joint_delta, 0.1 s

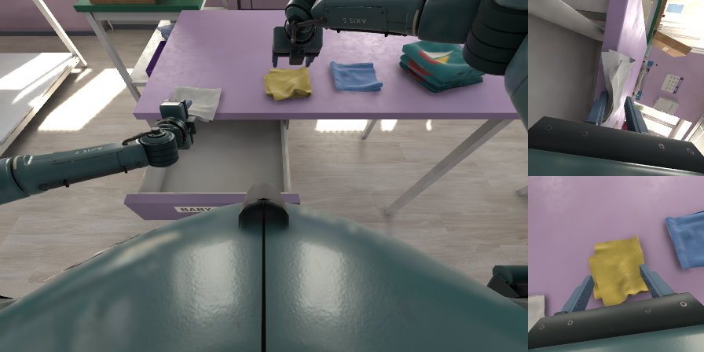R joints 99 11 -113 61 -102 53 59, 695 -78 911, 58 0 -82, 0 -100 0, 81. L joints 55 50 -85 110 -12 -60 2, 575 208 841, 94 1 -35, 35 -1 94, 31. Torso joints 334. Base. Head 0 57. Camera 99 0 1248, 54 0 -84, 0 -100 0

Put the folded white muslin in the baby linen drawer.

L496500499499495501503491 B500500500
